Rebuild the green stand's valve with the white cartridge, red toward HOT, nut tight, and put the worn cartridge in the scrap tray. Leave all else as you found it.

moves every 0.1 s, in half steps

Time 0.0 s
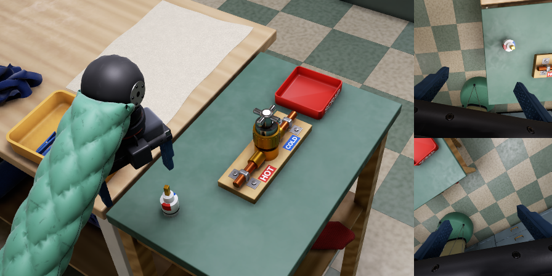C547 R616666484500600500580500560110e711622399 L458687399500600500580500560110e416685292

R500496496 L499498497
B502496500
B507487500
B513476500
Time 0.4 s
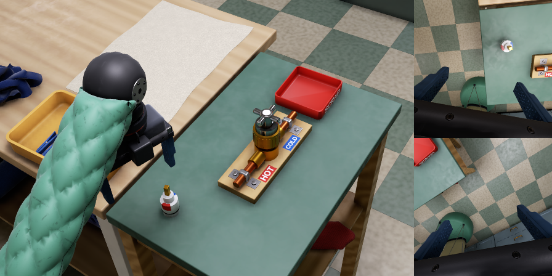C547 R617664486500600500580499560110e712622401 L459687401500600500580500560110e417685295

B518465501
B523457501
B526451500
B526450500
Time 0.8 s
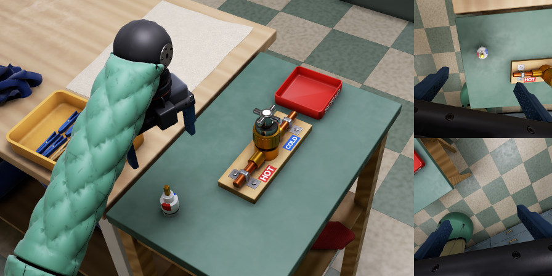C547 R626666506500600500580500560110e720622419 L468687421500600500580500560110e426685312

B525453501
B522459500
B516469500
B510481500
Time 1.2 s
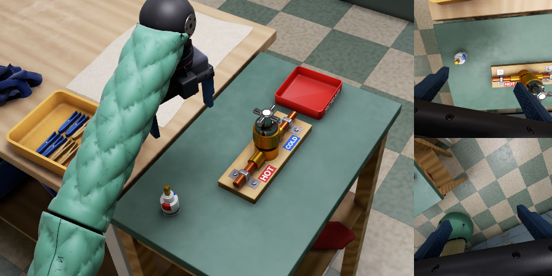C547 R633666522500600500580500560110e728622436 L475687436500600500580500560110e433685328

hold
hold
hold
hold
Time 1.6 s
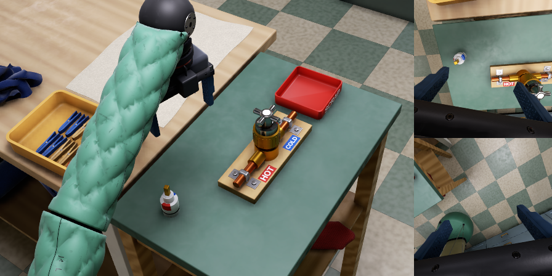C547 R633665521500600500580500560110e729621438 L475687436500600500580500560110e434685330

hold
R502500501 L523500508500508500460e507486513
L545500513500516500460e511464517
L570500521500524500460e521438529
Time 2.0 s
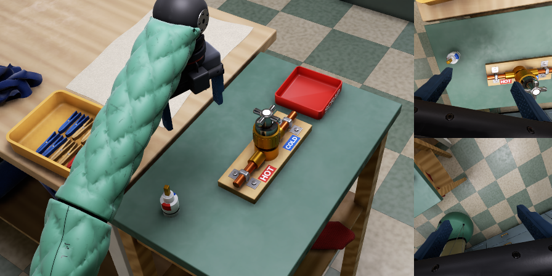C547 R633665522500600500580500560110e729622438 L482688440500600500584500554088e435681331

L588504530500530500465e529422535
L599504536501532498500e536412539
L599506536501532498500e542416545
L593512533503532499500e542452554
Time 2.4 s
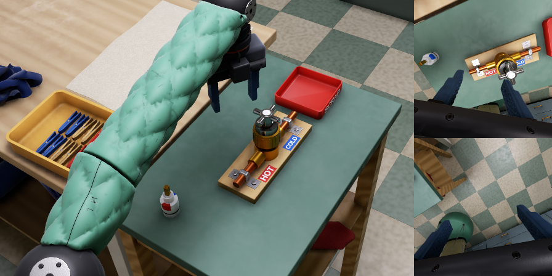C547 R634665522500600500580500560110e729622438 L502690447500600499594500533064e442663338

L588518530502532501500e540488562
L566526521500524500500
L539526511501514498500
R498494495 L519518503
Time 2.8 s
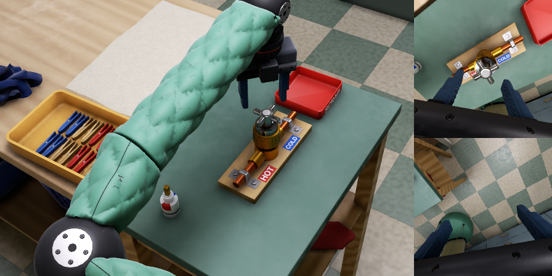C547 R633665522500600500580500560110e728622438 L514695452500600500598500518064e447662346

hold
hold
hold
hold
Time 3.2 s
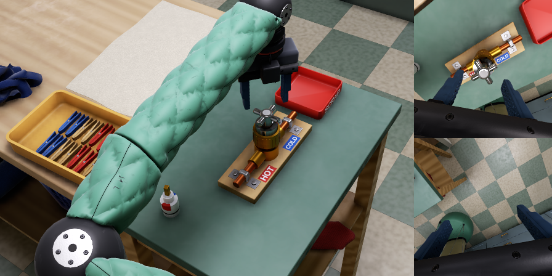C547 R633665522500600500580500560110e729622438 L514695452500600500598500518064e447662347

hold
L499496497
L497494496
hold
hold
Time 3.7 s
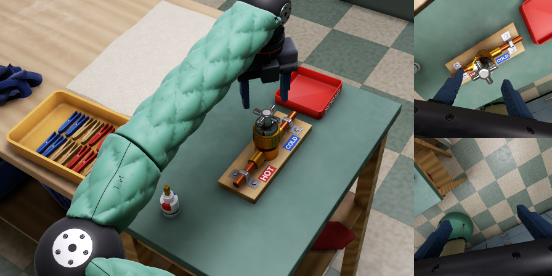C547 R633665522500600500580500560110e729622438 L514695452500600500598500518064e447662347

hold
L503522495500502500500
L505546494
L503556495500502500500
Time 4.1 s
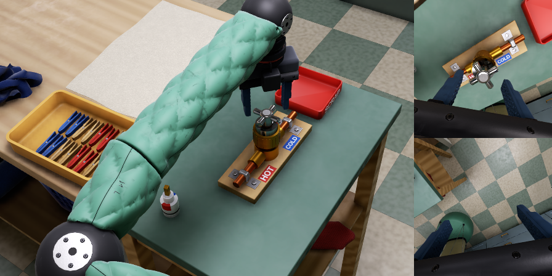C547 R633665522500600500580500560110e729622438 L515701452500600500598500518064e446665347

L500550496
L500532496e501516507
Le504506509
hold
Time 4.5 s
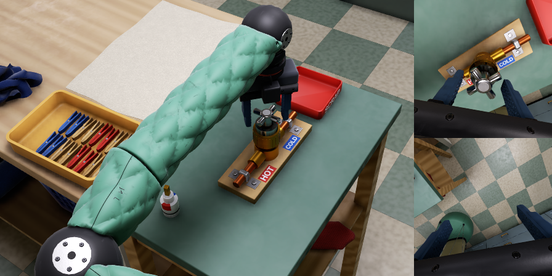C547 R633665522500600500580500560110e729622438 L515707452500600500599500517064e446668347

hold
L499496497500500500460
L498498499500500500460
L499498497500500500460
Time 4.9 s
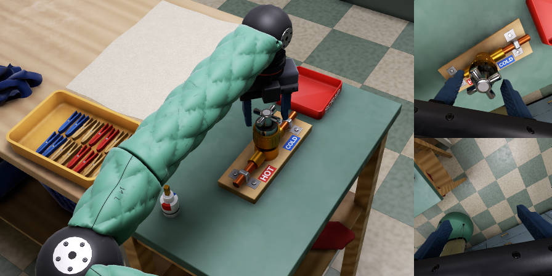C547 R633665522500600500580500560110e729622438 L515707452500600500599500517051e446668347

L499498497500500500460
L500496496500500500460
hold
L499492497
L499468497
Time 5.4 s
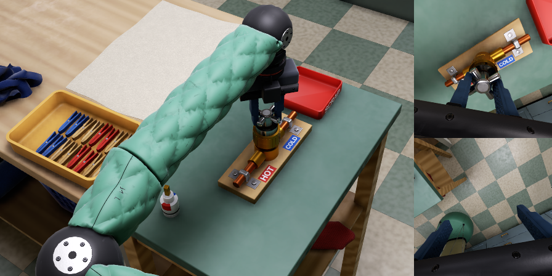C547 R633665522500600500580500560110e729622438 L515707452500600500599500517035e446668347

L502444496
L510440489
L522456484
L537496477e508498511
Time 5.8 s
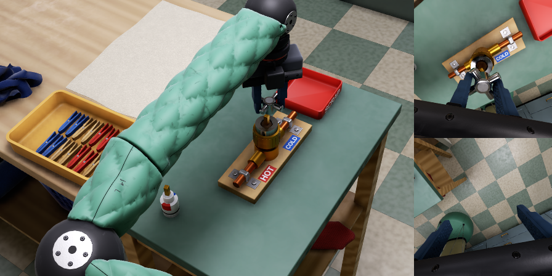C547 R633665522500600500580500560110e729622438 L517697450500600500599500517035e447664347

L550538470e504518514
L560570464e500534513
L564582459e501544519
L568586457e501546519
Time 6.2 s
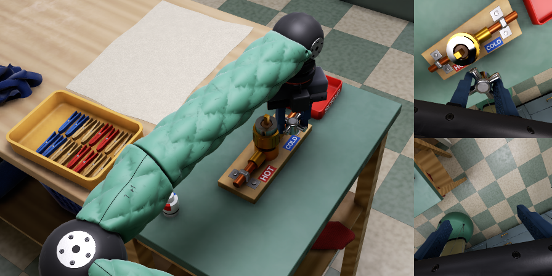C547 R633665522500600500580500560110e728621438 L529710444499600500599501517035e447668349

L564586459e506546523
L551584468e505546521
L535584476e504548518
L519568485
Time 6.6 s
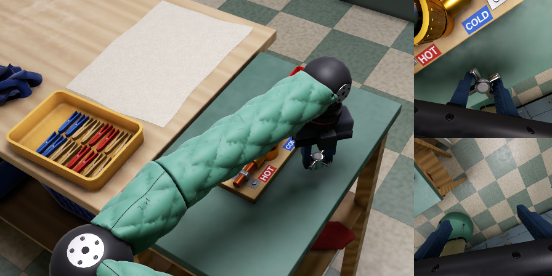C547 R633665522500600500580500560110e728622438 L540728437499600500599501517035e447676352

L505544494
L499520497
hold
hold
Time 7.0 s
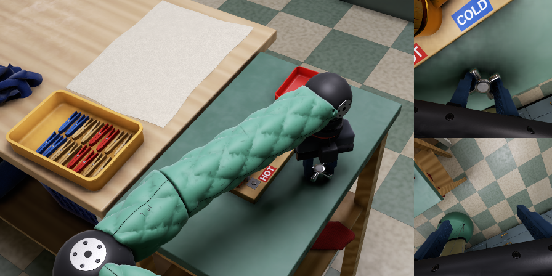C547 R633665522500600500580500560110e728621438 L541735437500600500599500517035e447680353

hold
L499498497500500500527
hold
hold
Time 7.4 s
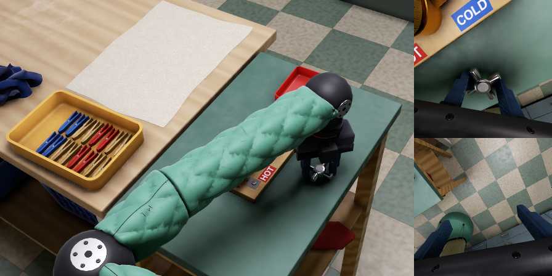C547 R633665522500600500580500560110e728622438 L541735437500600499599500517056e447680353

hold
L501492498
L501474498
L499450497
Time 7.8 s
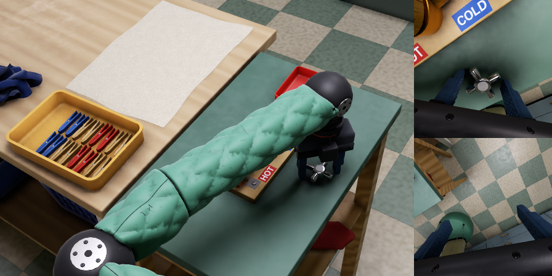C547 R633665522500600500580500560110e728622438 L541733437500600499599500517062e447679353

L494424499503506499500
L489404503501514498500e507458499
L479400509500526500500
L467402516500540500500
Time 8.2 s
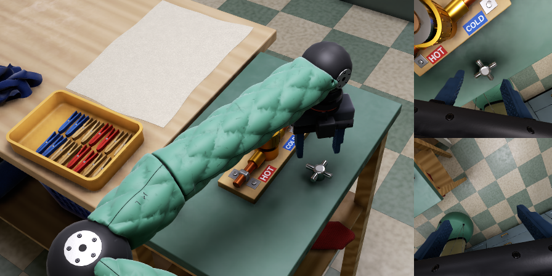C547 R633665522500600500580500560110e728622438 L538715438500600500600500507062e448670351

L453418525500556500500
L439428534500572500500
L431448536500582500500e501504503
L429466537500586500500e499510502
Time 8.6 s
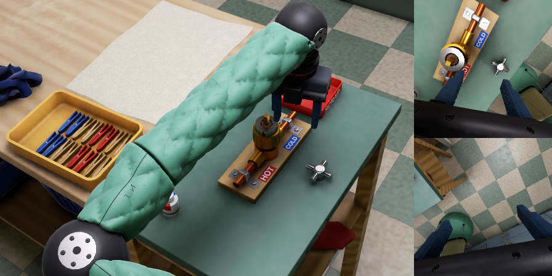C547 R633665522500600500580500560110e728621438 L527701445501600500591499460062e447668349

L437488535502588501500e501518507
L447508528502588501500e500530509
L466534518502586501500e496542507
L481554506502584501500e497550510
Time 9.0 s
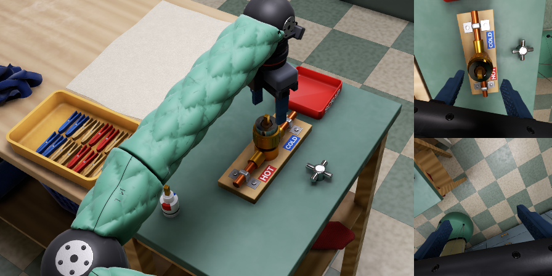C547 R633665522500600500580500560110e729622438 L516702451501600500550500414062e446673349

L493556501502568501500e498544508
L499540497500548500500
L502522496500528500500
hold
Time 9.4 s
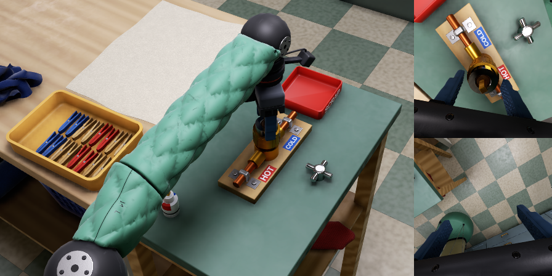C547 R633665522500600500580500560110e729622438 L515712452500600500515500401062e445679349

L499498497
hold
L499498497500500500460
L499498497500500500460
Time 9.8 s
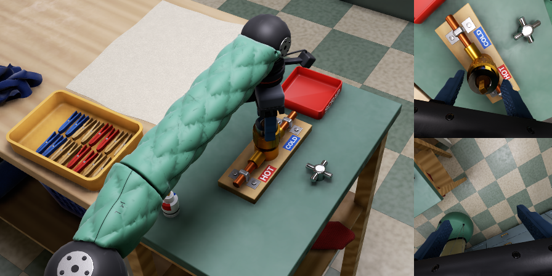C547 R633665522500600500580500560110e729622438 L515712452500600500514500401062e445679349

L499496497500500500460
L500496496502500501460
L500496496502500501490
L499498497500500500490
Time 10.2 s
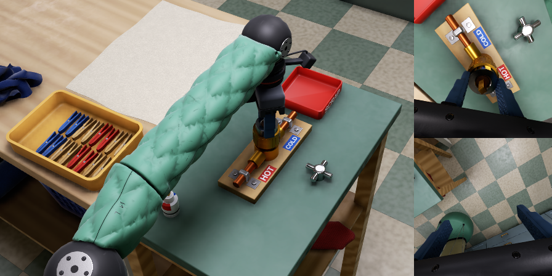C547 R633665522500600500580500560110e729622438 L515712452500600500514500401043e445679348

L499492497500500500490
L501472498
L501444498e511472510
L501414494e516424504
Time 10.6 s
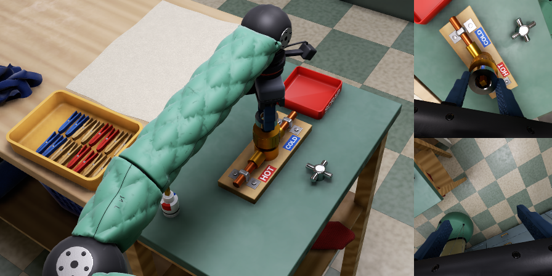C547 R633665522500600500580500560110e729622438 L515705452500600500514500401043e445676349

L503396490e515414497
L507406479e513440498
L510436467e507452490
L512484452e496458473
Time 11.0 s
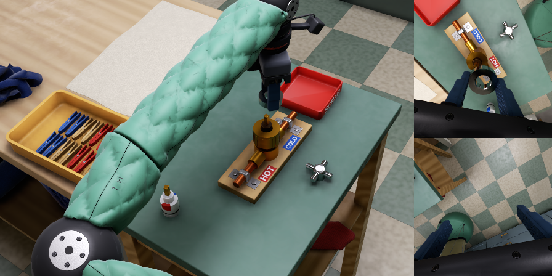C547 R633665522500600500580500560110e729622438 L517689447500600500514500401043e447661345

L515526442e486486470
L520562436
L522582437
L521594439
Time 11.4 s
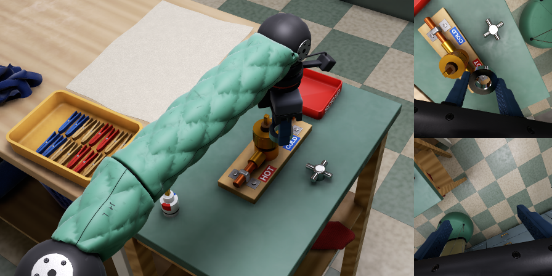C547 R633665522500600500580500560110e728622438 L521703435500600501514501401043e442662338

L519592442e481548485
L520592440e482546484
L518590440e483548484
L518588444e484552487
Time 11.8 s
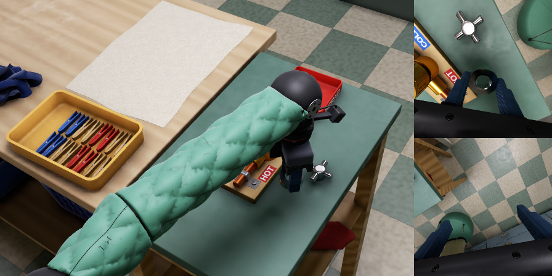C547 R633665522500600500580500560110e729622438 L525723423500600500514500401043e437671333

L514576456e487548491
L508560472e494538499
L504540488e501526507
L502518496
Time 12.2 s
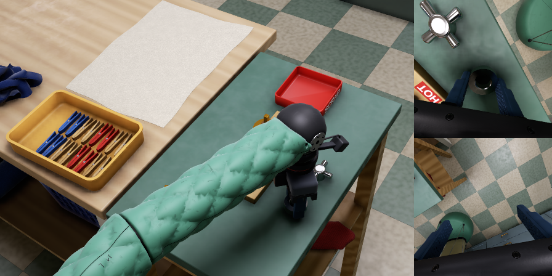C547 R633665522500600500580500560110e729621438 L527735418500600500514500401043e435678331

L499504497
hold
hold
L499498497500500500526
hold
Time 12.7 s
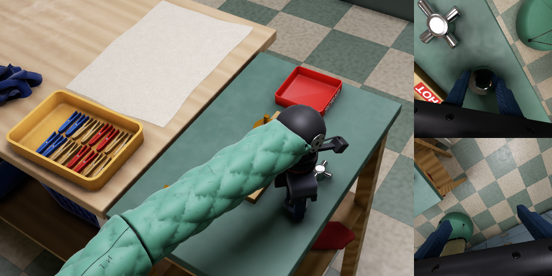C547 R633665522500600500580500560110e728622438 L527735418500600500514500401043e435679331

hold
hold
hold
hold
L501494498500502500500
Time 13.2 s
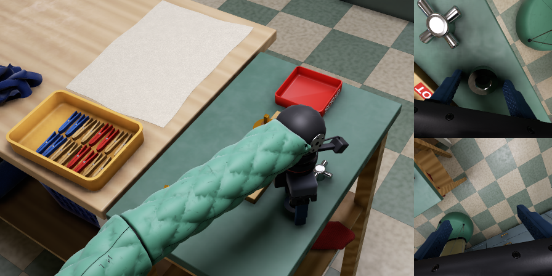C547 R633665522500600500580500560110e729622438 L527735418500600500514500401069e435679331

L499478502500520500500
L495458509500542500500
L489444530500564500500
L481438553500580500500e515486528
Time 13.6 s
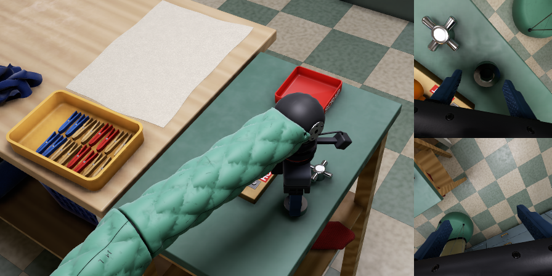C547 R633665522500600500580500560110e729622438 L526728421500600500487500401069e436677332

L475434573500594500500e521484538
L472434580500598500500e524490544
L472436580501598498500e527494548
L471436577503598499500e529496549
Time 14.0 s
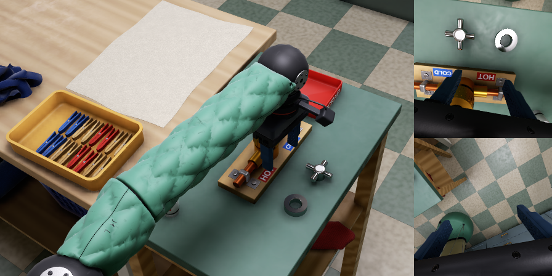C547 R633665522500600500580500560110e728621438 L520715438500600499426500432069e441673340

L475442568502588501500e529492547
L479454557502576501500
L486476540502560501500
L492506520502552501500
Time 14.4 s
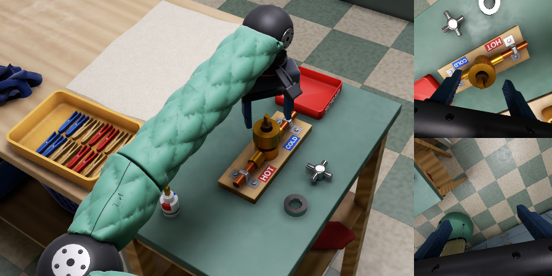C547 R633665522500600500580500560110e729622438 L515706451500600500402500482069e445672347

L495538506502556501500
L498560499500562500500e498544508
L499560497500556500500e497542505
L501548498500546500500e501532507
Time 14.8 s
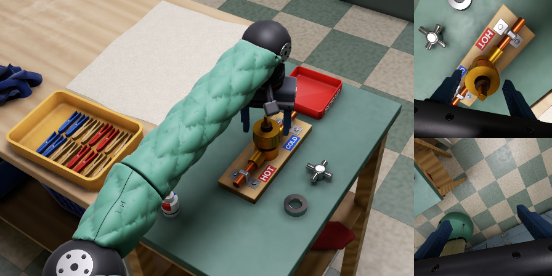C547 R633665522500600500580500560110e729621438 L515716452500600500403500523069e444679348

L499524497500526500500
hold
L499496497
hold
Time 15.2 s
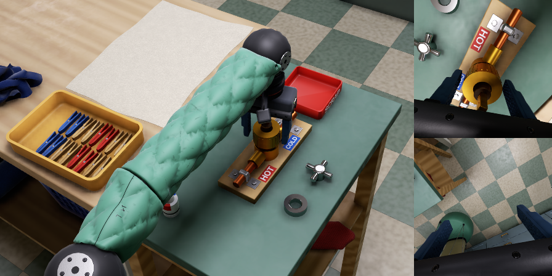C547 R633665522500600500580500560110e729622438 L515720452500600499406500534069e444681348

L499498497501500498460
L501498498501500498460
L501498498500500500460
L502496496502500501460
